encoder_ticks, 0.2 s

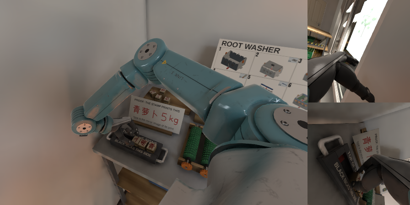R joints 98 26 -126 89 90 -104 127, 396 -288 48, -57 -14 -81, 23 -97 1, 13, tips 15 27 124, 16 67 125, 6 45 63. L joints -29 5 -20 131 97 68 -32, 345 297 83, 92 16 -35, 12 -98 -16, 96, tips 15 12 123, 21 -106 124, 4 -106 125. Torso joints 342. Base. Head -50 41. Camera 110 -65 547, 48 -59 -65, -77 -64 0
3161,2341,612,3064,3072,860,3497,13,15,27,124,16,67,125,6,45,63,1722,2104,1818,3535,3153,2820,1686,96,15,12,123,21,-106,124,4,-106,125,342,0,0,2048,1474,2510

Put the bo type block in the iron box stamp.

3161,2348,610,3079,3071,862,3507,0,17,45,119,18,48,120,7,45,63,1722,2104,1818,3535,3153,2820,1687,96,15,12,123,21,-106,124,4,-106,125,342,0,0,2048,1475,2510
